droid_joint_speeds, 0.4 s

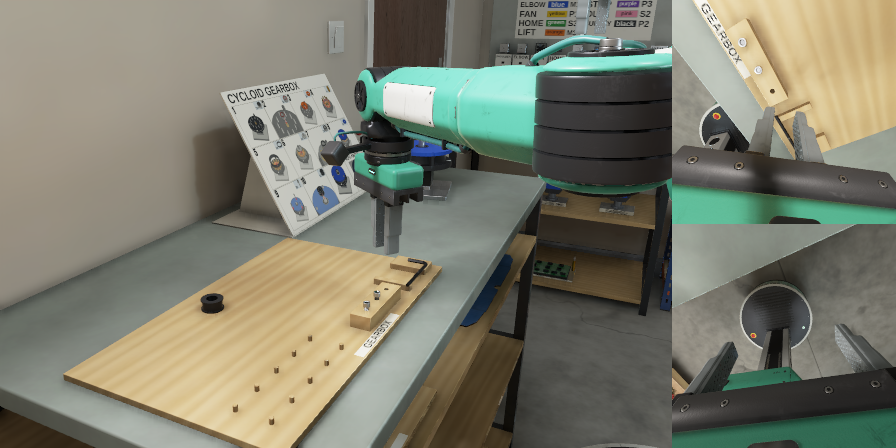R joints 142 42 -100 125 -44 89 -100, 346 -137 378, 0 1 -100, 0 -100 -1, 110. L joints 112 89 -116 123 -92 86 -82, 415 462 95, 0 -1 -100, 90 -43 0, 22. Torso joints 617. Base. Camera -23 1126 403, 59 -74 -33, -78 -62 0

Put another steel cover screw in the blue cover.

[0.00, 0.00, 0.00, 0.00, 0.00, 0.00, 0.00, 0.00, -0.11, 0.24, 0.00, -0.09, -0.12, -0.06, -0.30, 0.80, 0.000, 0.000, 0.000, 0.000]
